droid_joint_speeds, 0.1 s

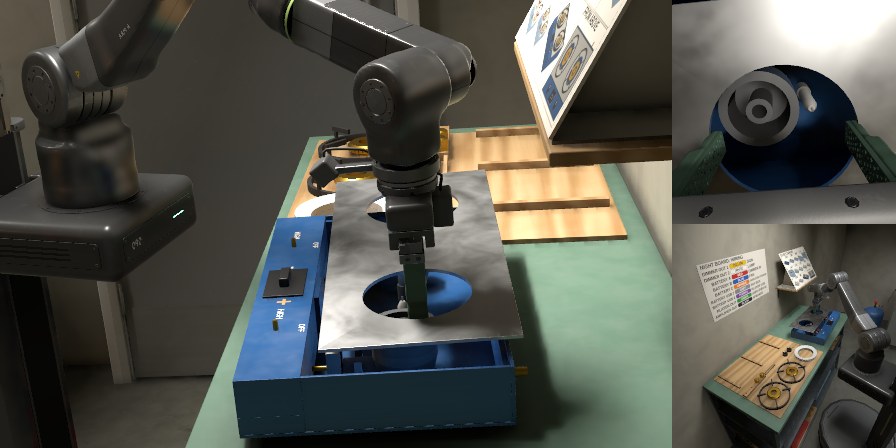R joints 23 66 40 3 75 -42, 685 -326 928, 0 6 -100, -31 95 5, 101. Torso joints 499. Base. Camera 1037 -1394 1416, -36 87 -34, 93 35 -8

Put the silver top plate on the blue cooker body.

[0.05, 0.15, -0.24, 0.00, 0.10, -0.04, 0.00, 0.000, 0.000, 0.000, 0.00]
